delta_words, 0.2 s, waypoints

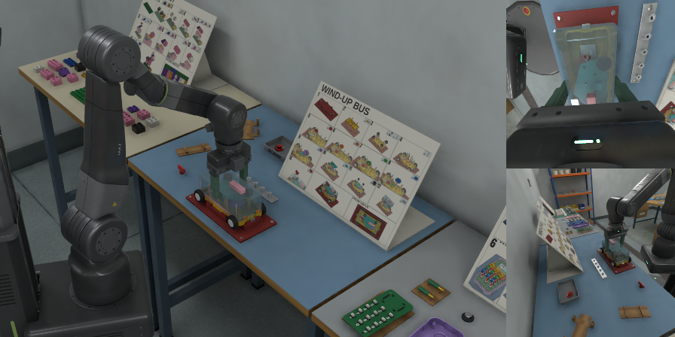R -58 1099 1509, 0 100 0, 77 0 63, 79. Base. Camera 1980, 0 57 82, 100 0 0

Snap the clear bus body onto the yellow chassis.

R left 1 tipaway 0 open 19
